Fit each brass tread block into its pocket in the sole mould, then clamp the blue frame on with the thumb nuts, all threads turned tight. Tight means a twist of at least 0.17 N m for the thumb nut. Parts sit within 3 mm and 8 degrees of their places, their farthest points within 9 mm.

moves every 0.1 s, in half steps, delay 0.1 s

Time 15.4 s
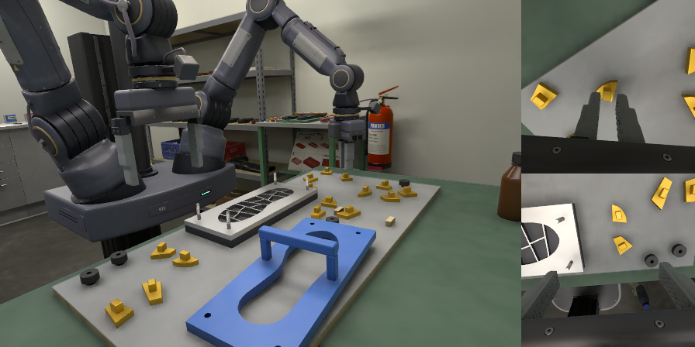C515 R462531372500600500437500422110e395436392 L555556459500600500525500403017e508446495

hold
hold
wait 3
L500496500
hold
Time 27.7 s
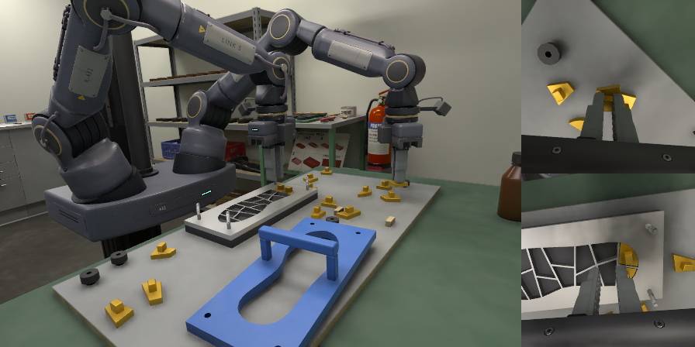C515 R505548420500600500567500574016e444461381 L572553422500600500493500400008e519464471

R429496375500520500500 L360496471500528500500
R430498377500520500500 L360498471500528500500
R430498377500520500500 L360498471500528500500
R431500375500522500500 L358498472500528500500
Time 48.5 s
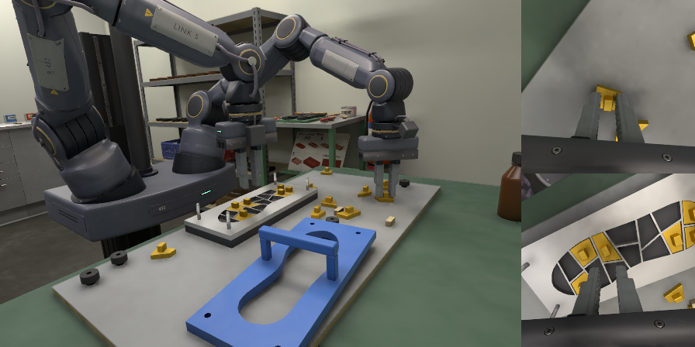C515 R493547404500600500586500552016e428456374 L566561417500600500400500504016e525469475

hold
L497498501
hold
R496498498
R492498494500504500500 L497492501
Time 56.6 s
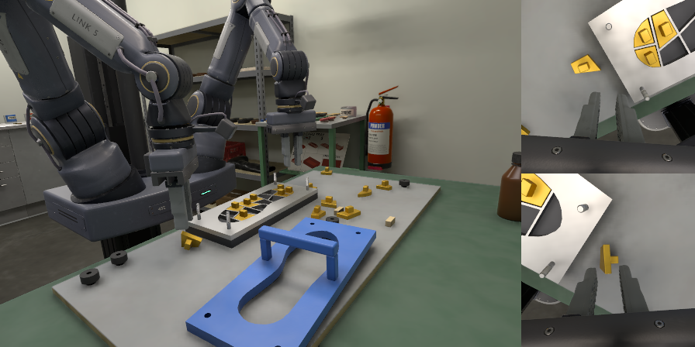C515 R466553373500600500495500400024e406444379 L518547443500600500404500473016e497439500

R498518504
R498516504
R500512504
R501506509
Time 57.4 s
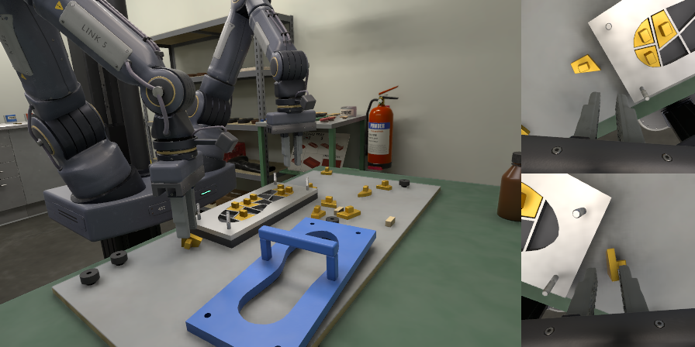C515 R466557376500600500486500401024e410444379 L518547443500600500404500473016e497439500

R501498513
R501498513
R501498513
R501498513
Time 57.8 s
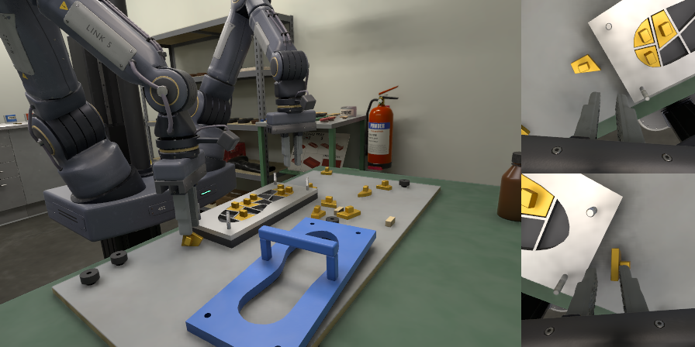C515 R467557379500600500486500401024e410444380 L518547443500600500404500473016e497439500

R501498513
R501498513
R499496513
R500490511
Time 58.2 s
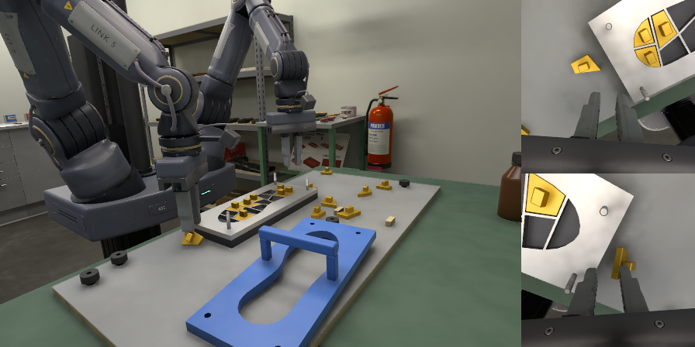C515 R467557381500600500486500401024e411444381 L518547443500600500404500473016e497439500

R500484506500498500500
R499482502500488500500
R499486497500470500500
R500490494500440500500
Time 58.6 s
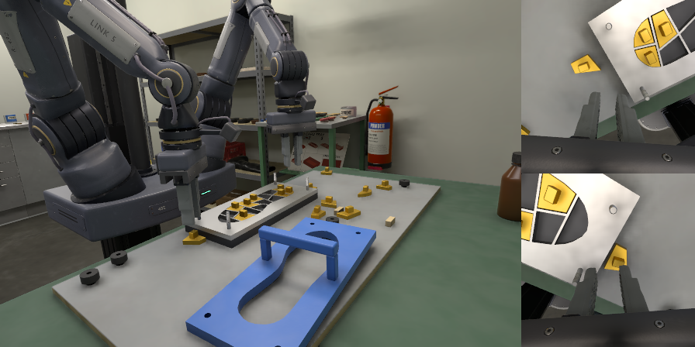C515 R467554382500600500492500400024e409443381 L518547443500600500404500473016e497439500

R500496494500414500500
R501498492500396500500
R501500492498394499500
R501498492498404499500e489516474
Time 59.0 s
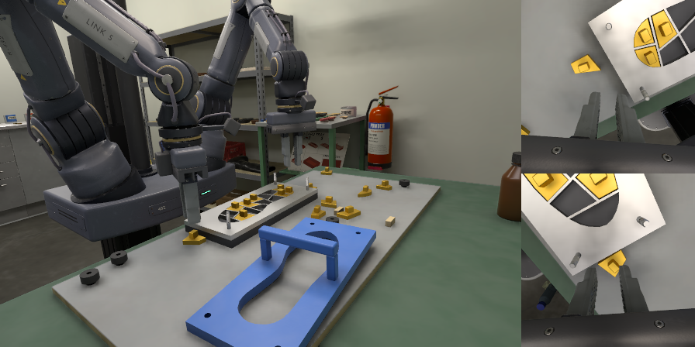C515 R468554380500600500551500414024e408444379 L518547443500600500404500473016e497439500

R500500496500420500500
R500500496500446500500
R498500499500466500500
R500498500500484500500
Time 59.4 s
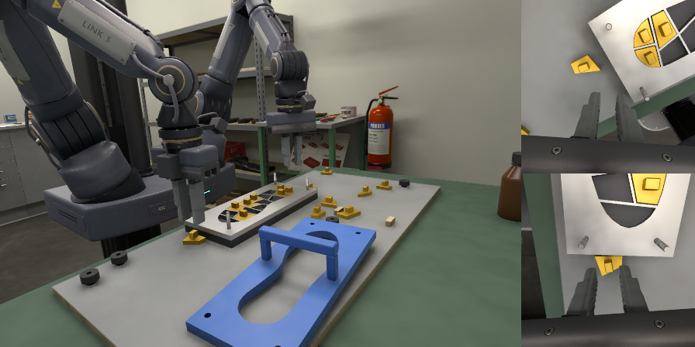C515 R468554379500600500586500449024e406447374 L518547443500600500404500473016e497439500

R499498502500494500500
hold
hold
R498504499500500500492
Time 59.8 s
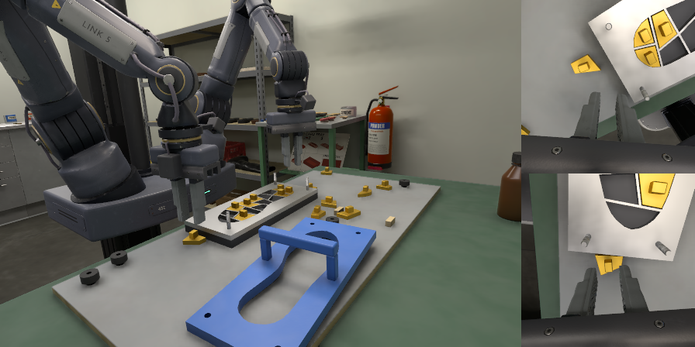C515 R468554379500600500588500453024e406447374 L518547443500600500404500473016e497439500

R498510499
R498514499
R497514501
R499510502
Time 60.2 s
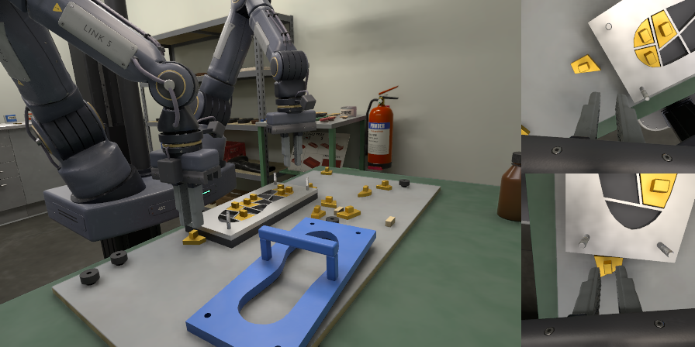C515 R468556379500600500588500453016e407448373 L518547443500600500404500473016e497439500

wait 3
R497498501
R497500501
R497510501
R497520501
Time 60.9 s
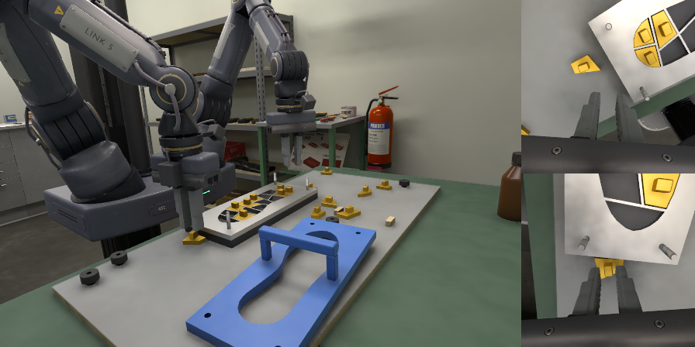C515 R468557379500600500588500453016e407449373 L518547443500600500404500473016e497439500

R499520502
R499514502499500497484
hold
R497500501500500500500
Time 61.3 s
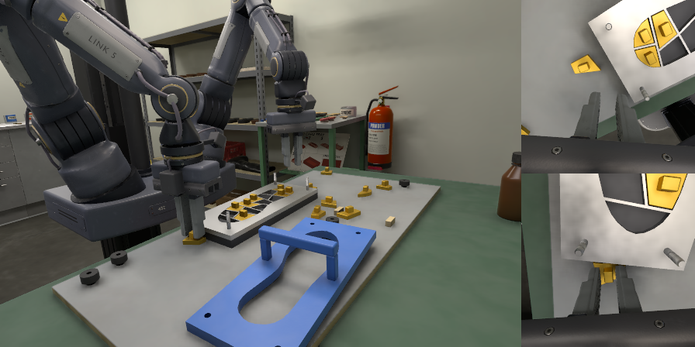C515 R468561379500600500588500453016e409450371 L518547443500600500404500473016e497439500

R500498500
hold
hold
L499498502
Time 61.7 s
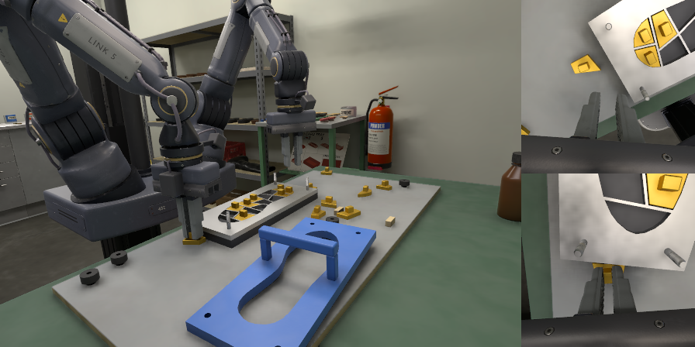C515 R468561379500600500588500453009e409450371 L518547443500600500404500473016e497439500

R497494501 L501498507500504500500
R499486502 L508498512500506500500
R499470502 L514500519500510500500
R504456506500506500500 L521500528500516500500
R518448519500526500500 L534500547500528500500
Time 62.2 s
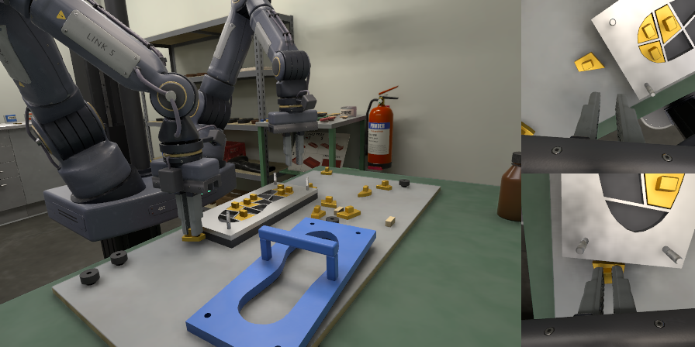C515 R468558379500600500588500453009e408449372 L520547445500600500403500476016e497439502

R536450537500550500500 L546498561500536500500
R559464555500578500500 L554500568500540500500
R574478571500600500500 L555500569499540497500
R582490578500610500500 L555504569499540497500
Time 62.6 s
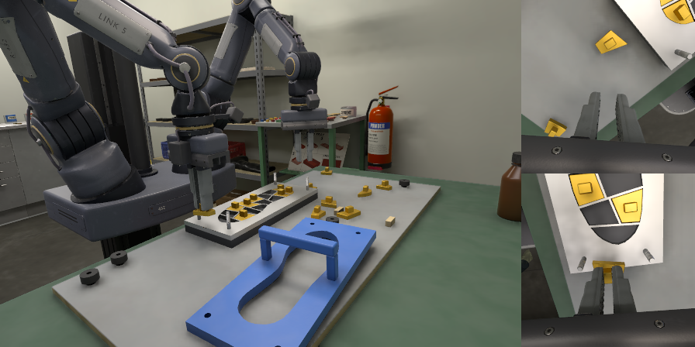C515 R475549385500600500569500427009e411446377 L528547456499600500400499499016e497439508

R583494581501614498500 L554508568501542498500
R583498581501616498500 L552522567502542501500
R582500578501614498500 L550534562500540500500
R574512571501604498500 L540536549500530500500
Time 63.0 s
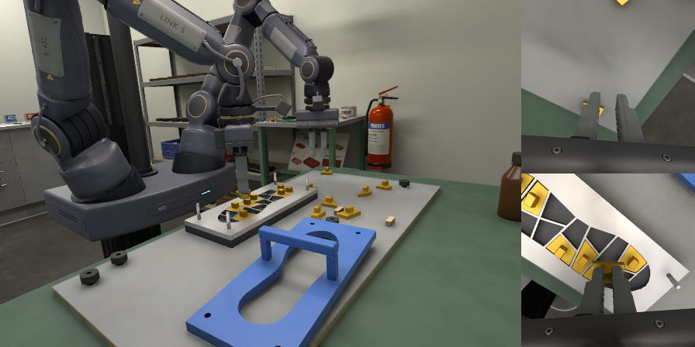C515 R492548401500600500497500400009e428446387 L539549470500600500404500528016e498440513

R564522560501588498500 L526530535501522498500
R540528539501558498500 L515520521501514498500
R518526519501530498500 L508514512501508498500
R503516503
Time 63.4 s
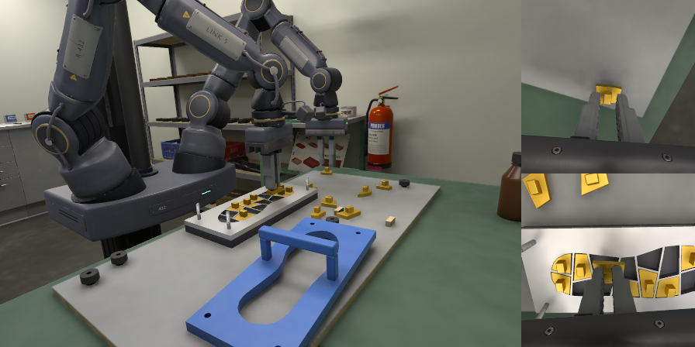C515 R505552414500600500440500420009e442449398 L546556478500600500410500544016e503443514

L497500501
R497498501500500500500 L497498501500500500500
hold
hold
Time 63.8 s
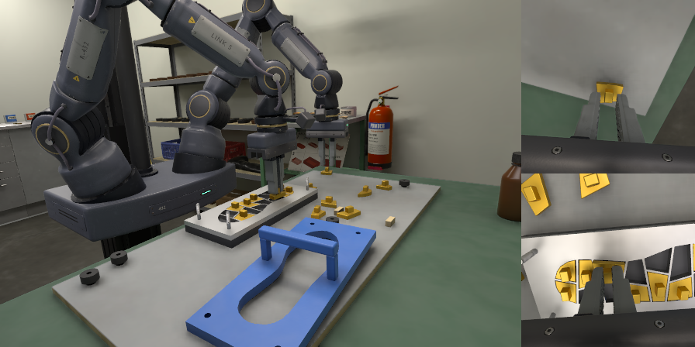C515 R506554414501600500437500422009e444450398 L547557479500600500411500545016e504443514

hold
hold
R497498497 L496498498
R495498496 L494498498
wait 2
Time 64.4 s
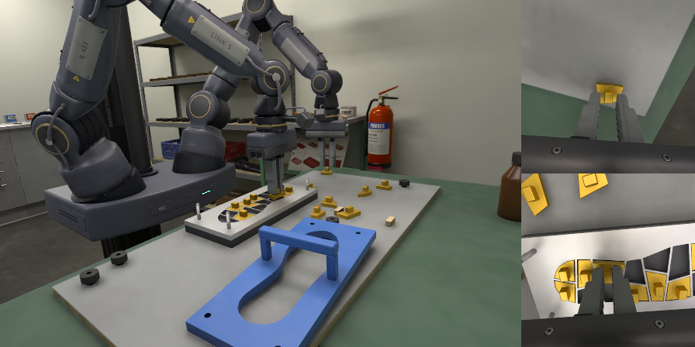C515 R506554414501600500437500422009e443450398 L546557478500600500411500545016e504443514

L498498499
hold
R497500501 L498504499
R497502501 L498514499
R497508501e506508492 L496520500
R496518498 L497518501
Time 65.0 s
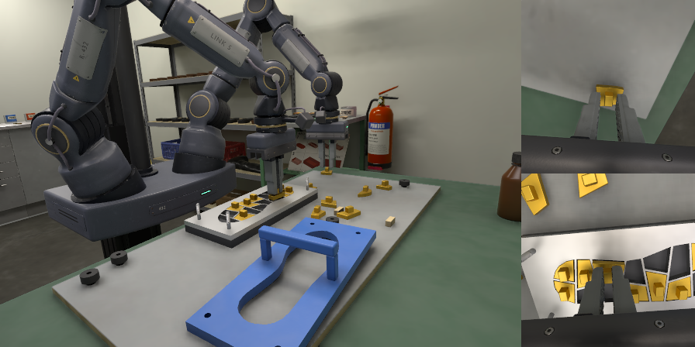C515 R506555414501600500437500422009e443450398 L546559478500600500411500545016e504443514

R496518498 L498510499
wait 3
R496500498500500500510 L497498501500500500483
R496500498500500500508
hold
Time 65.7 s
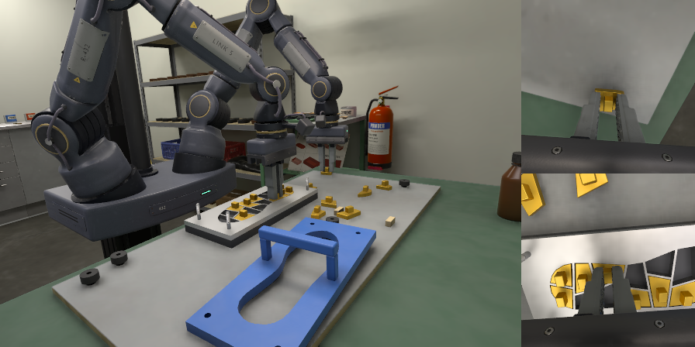C515 R506557414501600500437500422009e445451397 L546561478500600500411500545016e506445513

hold
hold
hold
R499496502 L498492499
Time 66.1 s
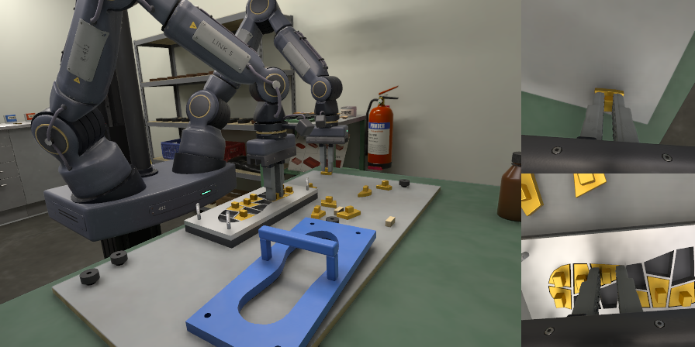C515 R505557414500600500437500422017e445451397 L546561478500600500411500545008e506445513

R499488502 L498482499
R497472492 L492458492500506500500
R494450474 L482428481500518500500
R490436441 L462420456500542500500
